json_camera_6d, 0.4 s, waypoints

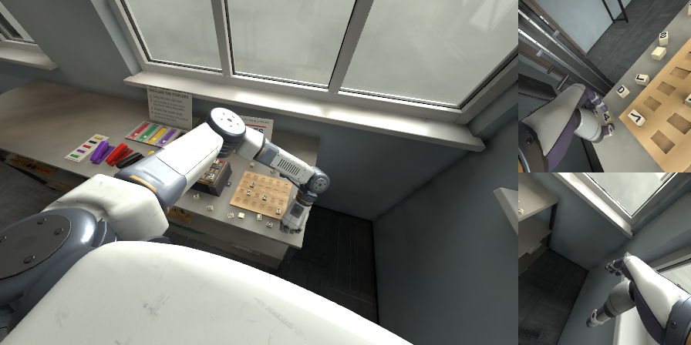R 548 203 309, 0 60 80, 38 -74 56, 96, tips 15 -12 123, 21 106 124, 4 106 125, -13 107 122, -28 104 102. L 106 201 663, 0 60 80, 57 -65 49, 16, tips 15 -25 124, 15 -69 126, 6 -44 74, -10 -40 66, -21 -39 60. Base. Head 22 53. Camera 673, 0 -60 -80
{"right": {"position": [0.548, 0.203, 0.309], "rotation": [-0.927, -0.301, 0.226, 0.376, -0.741, 0.557], "gripper": 0.096, "thumb": [0.015, -0.012, 0.123], "index": [0.021, 0.106, 0.124], "middle": [0.004, 0.106, 0.125], "ring": [-0.013, 0.107, 0.122], "little": [-0.028, 0.104, 0.102]}, "left": {"position": [0.106, 0.201, 0.663], "rotation": [-0.819, -0.461, 0.343, 0.574, -0.653, 0.494], "gripper": 0.016, "thumb": [0.015, -0.025, 0.124], "index": [0.015, -0.069, 0.126], "middle": [0.006, -0.044, 0.074], "ring": [-0.010, -0.040, 0.066], "little": [-0.021, -0.039, 0.060]}, "base": [0.000, 0.000, 0.000], "head": [0.386, 0.926]}

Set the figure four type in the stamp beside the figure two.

{"right": {"position": [0.548, 0.203, 0.309], "rotation": [-0.927, -0.301, 0.226, 0.376, -0.741, 0.557], "gripper": 0.096, "thumb": [0.015, -0.012, 0.123], "index": [0.021, 0.106, 0.124], "middle": [0.004, 0.106, 0.125], "ring": [-0.013, 0.107, 0.122], "little": [-0.028, 0.104, 0.102]}, "left": {"position": [0.106, 0.201, 0.663], "rotation": [-0.819, -0.460, 0.344, 0.574, -0.654, 0.492], "gripper": 0.008, "thumb": [0.015, -0.030, 0.124], "index": [0.015, -0.063, 0.126], "middle": [0.006, -0.044, 0.074], "ring": [-0.010, -0.041, 0.066], "little": [-0.021, -0.039, 0.060]}, "base": [0.000, 0.000, 0.000], "head": [0.386, 0.926]}
